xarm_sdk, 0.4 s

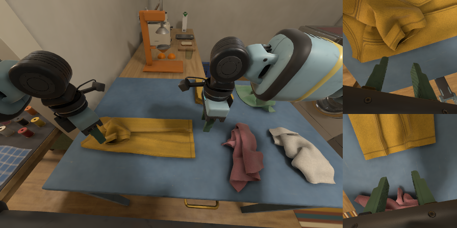R 466 -98 911, 0 0 -100, 100 -1 0, 40. L 406 252 899, -3 -1 -100, -56 -83 3, 40. Base. Head 3 48. Camera 218 4 1224, 67 3 -74, 5 -100 0
right.set_servo_cartesian([466.5, -98.5, 911.2, -179.9, 0.2, 89.2])
right.set_gripper_position(310)
left.set_servo_cartesian([405.7, 251.8, 898.8, 178.4, 1.0, -33.8])
left.set_gripper_position(309)
base.move(0.0, 0.0, 0.0)
head.move(3.0, 48.0)

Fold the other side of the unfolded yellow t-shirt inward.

right.set_servo_cartesian([466.6, -98.6, 911.5, -179.9, 0.2, 89.2])
left.set_servo_cartesian([414.0, 255.4, 889.4, 179.2, 0.6, -17.1])
base.move(-0.2, 0.2, 0.0)
